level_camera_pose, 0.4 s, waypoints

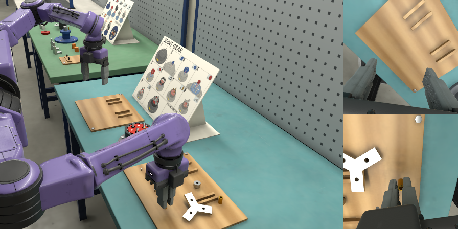R 16 589 614, 0 100 0, -81 0 -59, 10. L -268 499 1159, 0 100 0, 92 0 -39, 76. Base. Camera 1490, 3 48 88, 100 -6 0
R504647403500600500419500441010 L433625540500600500592500461076 B500500500

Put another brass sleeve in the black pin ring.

R500628414500600500419500441007
